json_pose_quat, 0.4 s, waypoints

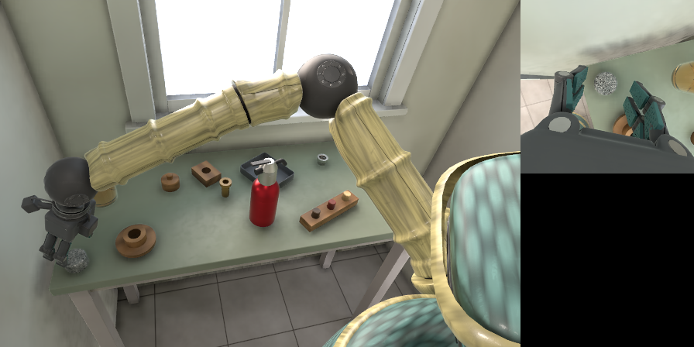R 646 386 912, 24 26 -93, 73 -69 0, 72. Camera 76 260 1560, 63 -39 -67, -46 -88 8
{"arm": {"position": [0.646, 0.386, 0.912], "rotation": [0.072, -0.904, -0.389, -0.165], "gripper": 0.072}}

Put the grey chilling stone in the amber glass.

{"arm": {"position": [0.659, 0.401, 0.863], "rotation": [0.071, -0.904, -0.389, -0.163], "gripper": 0.068}}
